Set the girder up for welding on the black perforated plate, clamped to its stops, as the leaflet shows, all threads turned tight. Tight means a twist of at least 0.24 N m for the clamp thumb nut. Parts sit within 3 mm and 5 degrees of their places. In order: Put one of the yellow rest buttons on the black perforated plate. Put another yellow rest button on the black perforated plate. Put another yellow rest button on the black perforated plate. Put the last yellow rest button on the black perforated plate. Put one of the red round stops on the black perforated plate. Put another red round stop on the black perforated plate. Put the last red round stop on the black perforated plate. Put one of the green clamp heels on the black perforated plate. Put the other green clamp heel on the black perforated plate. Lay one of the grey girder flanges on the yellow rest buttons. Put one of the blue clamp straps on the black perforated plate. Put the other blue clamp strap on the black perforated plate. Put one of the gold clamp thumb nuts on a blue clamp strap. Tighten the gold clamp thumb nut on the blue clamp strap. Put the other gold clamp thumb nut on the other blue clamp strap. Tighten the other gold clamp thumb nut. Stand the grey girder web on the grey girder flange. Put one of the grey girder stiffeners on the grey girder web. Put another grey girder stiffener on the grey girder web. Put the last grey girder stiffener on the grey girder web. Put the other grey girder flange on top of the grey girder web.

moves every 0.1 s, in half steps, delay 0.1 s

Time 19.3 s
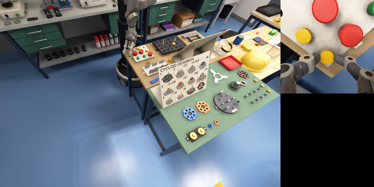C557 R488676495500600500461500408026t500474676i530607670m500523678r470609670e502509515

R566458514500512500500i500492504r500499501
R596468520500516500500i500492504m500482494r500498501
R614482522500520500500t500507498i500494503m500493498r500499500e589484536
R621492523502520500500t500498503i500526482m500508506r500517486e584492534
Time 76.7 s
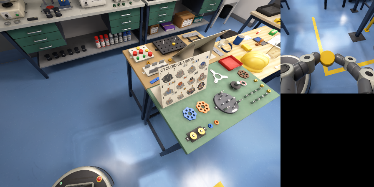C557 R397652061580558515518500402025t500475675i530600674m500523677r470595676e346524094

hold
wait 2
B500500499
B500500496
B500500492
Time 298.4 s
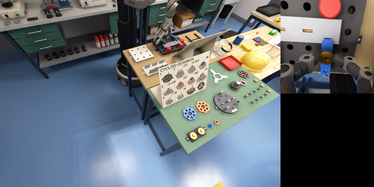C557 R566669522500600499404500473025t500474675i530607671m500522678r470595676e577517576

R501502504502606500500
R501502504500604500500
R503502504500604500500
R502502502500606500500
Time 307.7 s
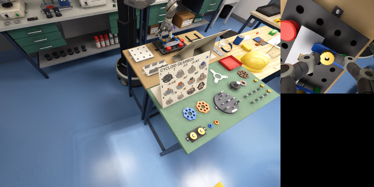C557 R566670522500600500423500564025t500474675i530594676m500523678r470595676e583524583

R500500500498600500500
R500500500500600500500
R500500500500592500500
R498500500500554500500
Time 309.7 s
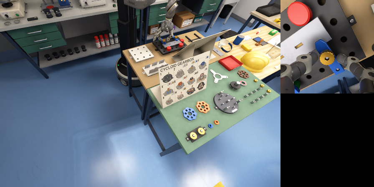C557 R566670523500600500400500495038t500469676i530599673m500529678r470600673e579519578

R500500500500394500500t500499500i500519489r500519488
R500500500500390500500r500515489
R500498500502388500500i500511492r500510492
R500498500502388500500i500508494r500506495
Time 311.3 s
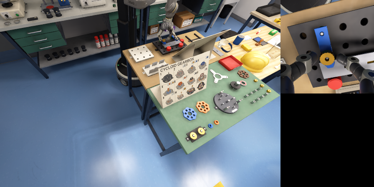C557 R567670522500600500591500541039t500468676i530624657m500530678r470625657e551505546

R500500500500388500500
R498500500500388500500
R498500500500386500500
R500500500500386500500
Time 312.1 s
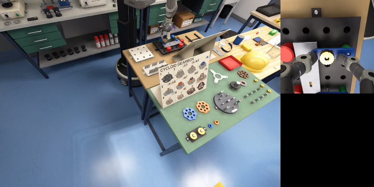C557 R566670523500600500442500582039t500468676i530624657m500530678r470625657e541506537

R500500500500430500500
R500500500500476500500
hold
hold
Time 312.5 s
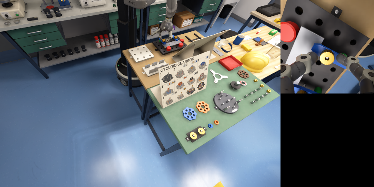C557 R566670523500600500419500559039t500468676i530624657m500530678r470625657e539506534

Rt500503500m500497500
Rt500505500m500495500
hold
Rt500504500m500495500
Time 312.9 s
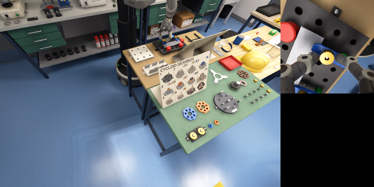C557 R566670523500600500420500560031t500471676i530624657m500526678r470625657e539506535

Rt500504500m500495500
Rt500501499m500497499
Rt500507498i500496503m500489496r500498502
Rt500512496i500493506m500482493r500494505
R500498500500506500500t500514495i500492506m500479492r500491508
R500498500500544500500t500514495i500492506m500479492r500492507
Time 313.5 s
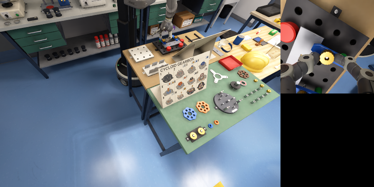C557 R566670523500600500420500560026t500474675i530619661m500523677r470621661e539506535

R500498500500586500500i500492506r500492506
R500498500500606500500i500492505r500492506
R500498500500610500500i500492505
R500498500500610500500i500492505
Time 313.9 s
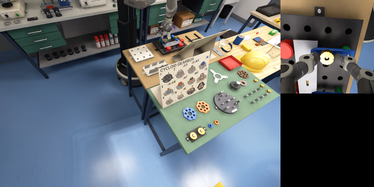C557 R566670523500600500473500596026t500474675i530609669m500523677r470609670e543506538

R500498500498612500500i500492505r500499500e528498527
R500498500498612500500i500492505
R500498500500610500500
R498498500500608500500r500495503e521500522
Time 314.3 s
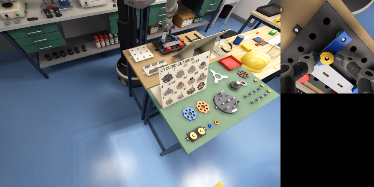C557 R567670523500600500556500583026t500474675i530600674m500523677r470607670e548505543

R498498500500608500500i500499500r500493504
R498498500500610500500
R498498500500612500500
R498498502500610500500i500498501r500497501e529504531
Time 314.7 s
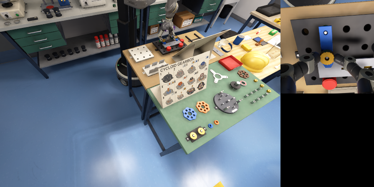C557 R567670522500600500599500513026t500474675i530598675m500523678r470601674e553506547

R498500502500610500500
R498500502500610500500i500497501r500497501
R498498502500610500500r500496501
R498498502500610500500
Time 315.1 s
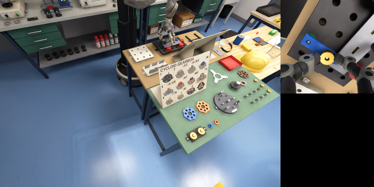C557 R566670522500600500575500434026t500474675i530595676m500523678r470597675e559507554

R500500502500610500500
R500500502500610500500e541516545
R500498502500608500500
R500498502500610500500
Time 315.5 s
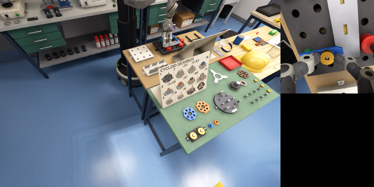C557 R566670522500600500499500400026t500474675i530595676m500523678r470594676e567510563

R500500502500610500500
R500500502500610500500
R500500502500610500500
R500498502500608500500
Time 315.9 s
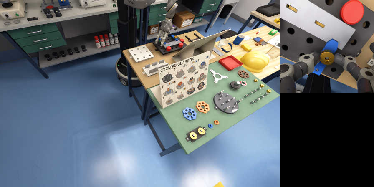C557 R566670522500600500424500435026t500474675i530595676m500523678r470594676e575515572

R500498502500606500500e531530543
R500500502500606500500
R500500500500604500500
R500500500500604500500
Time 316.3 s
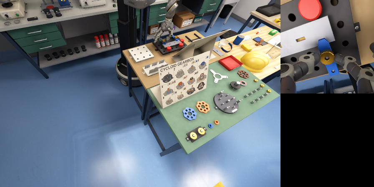C557 R566670522500600500401500511026t500474675i530595676m500523678r470594676e581522580

R500500500500602500500
R500500500500600500500
R500500500500600500500
R500500500500600500500
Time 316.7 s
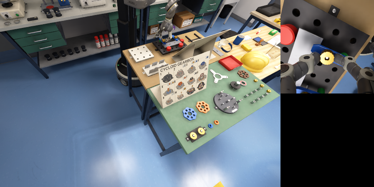C557 R566670522500600500437500578026t500474675i530595676m500523678r470594676e586528586

R500500500500602500500
R500500500500592500500
R498500500500554500500
hold
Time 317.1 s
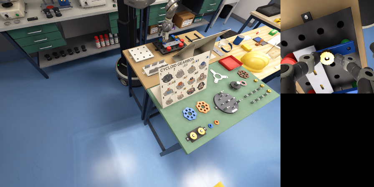C557 R567670522500600500502500600026t500474675i530595676m500523678r470594676e588533591

hold
hold
hold
hold
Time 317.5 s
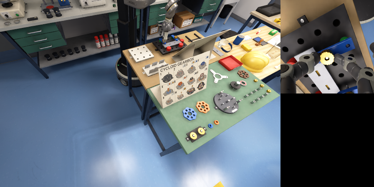C557 R566670522500600500504500600026t500474675i530595676m500523678r470594676e588533591

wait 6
Rt500513496
Rt500506498m500490497
R500498500500494502500t500499500m500500501
R500500500500482502500t500498500m500502500
R500500500500466500500t500498500m500503500e497494496
R500500500500438498500t500497500m500504500
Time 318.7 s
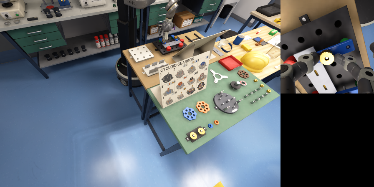C557 R566670523500600500494500600029t500472675i530595676m500525678r470594676e588533591

R500500500500412500500t500497500i500502499m500504500r500502499
R500500500500400500500
R500500500500400500500m500503500
R500500500500400500500
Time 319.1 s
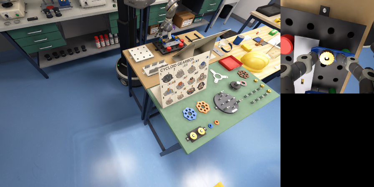C557 R566670523500600500427500569036t500469675i530596676m500529678r470596675e585526585

R500500500500396500500
R500498500500396500500t500501500
R500498500500396500500t500501500i500508496r500508496
R500500500500394500500t500499500i500516491r500518490
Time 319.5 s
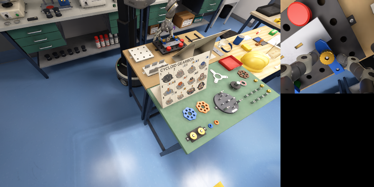C557 R566670522500600500400500506037t500469675i530597675m500530678r470596675e581521580

R500500500502392500500i500517490r500517490e475476466
R500498500502392500500i500516489r500514491
R500498500500392500500i500513491r500510493
R500500500500390500500i500509493r500508494
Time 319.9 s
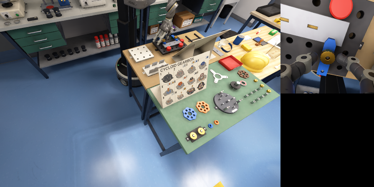C557 R567670523500600500436500423038t500468675i530619662m500530678r470618662e573514570

R500500500500388500500i500505496r500506495
R500500498500386500500i500503498r500504496
R498498500500386500500
R498498500502386500500
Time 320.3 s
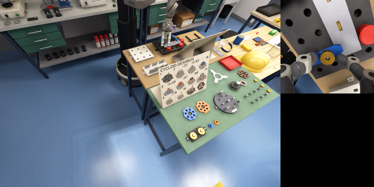C557 R566670523500600499518499402038t500468675i530624657m500530678r470624657e564509560

R500500500502386502500i500501499
R500500500500386500500r500501500
R500500500500386500500
R498500498500386500500
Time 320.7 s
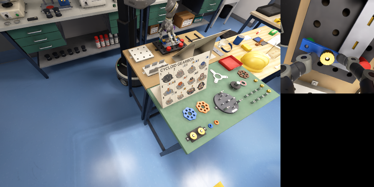C557 R566670523500600500588500452038t500468675i530623658m500530678r470626656e557506552

R500500500500386500500e479496476
R500498500500386500500
R500498500500386500500
R500500500500386502500
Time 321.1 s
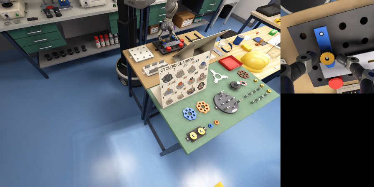C557 R566670523500600499592500538038t500468675i530623658m500530678r470625657e551505546

R500500500500386502500
R502500500500388500500
R500500500500386500500
R498500500500386500500
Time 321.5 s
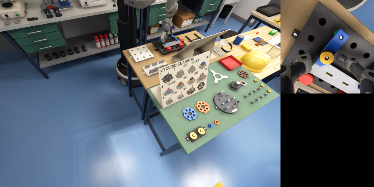C557 R566670523500600499529501596038t500468675i530623658m500530678r470625657e547505542

R500500500500386500500
R500500500500386500500e480502482
R500500500500386502500
R500500500500390502500
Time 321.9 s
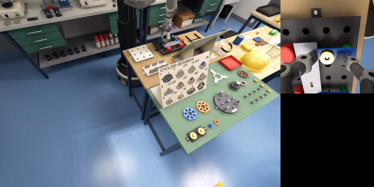C557 R566670523500600500453500588038t500468675i530623658m500530678r470625657e543505538

R502498500500428500500
R500498500500474500500
R500500500500496500500
hold
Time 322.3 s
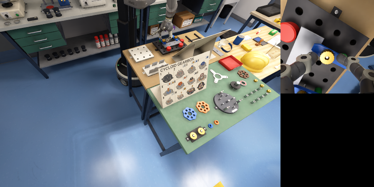C557 R566669523500600499419500559038t500468675i530623658m500530678r470625657e540506535

Rt500502500i500501499m500498500
Rt500504500m500496500
Rm500496500
Rt500504500i500502498m500496500
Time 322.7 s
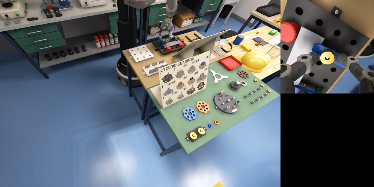C557 R567670522500600499420500560032t500471675i530623659m500527678r470625657e540506535

Rt500504500m500496500
Rt500504500m500501500
Rt500501500m500497499
Rt500506498i500499500m500488496r500497503
Rt500511496i500496503m500480493r500493506
Rt500513495i500493506m500478492r500491508
